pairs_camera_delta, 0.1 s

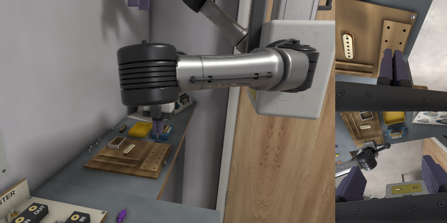R -99 -370 786, -3 95 31, 22 -30 93, 94. L -31 61 764, -3 95 31, 97 10 -21, 3. Base. Camera 381, 3 -95 -31

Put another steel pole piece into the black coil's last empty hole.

L: position x=+5 y=-18 z=+57 rotation rx=+0.3 ry=+0.0 rz=+0.0 grip=-3
